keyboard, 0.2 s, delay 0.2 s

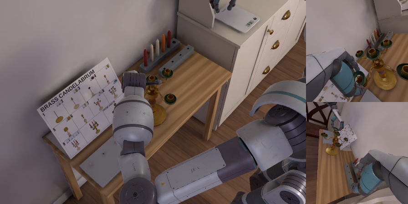R 331 1078 1395, 1 100 -1, -99 1 -14, 37, tips 22 29 153, 30 87 155, 5 87 155. L -87 1223 986, 3 100 4, 31 3 -95, 49, tips 21 -15 153, 30 -85 155, 5 -84 155. Base. Camera 1485, 0 79 61, 100 1 0

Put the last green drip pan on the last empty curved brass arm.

L> a1 f3 i1 x15
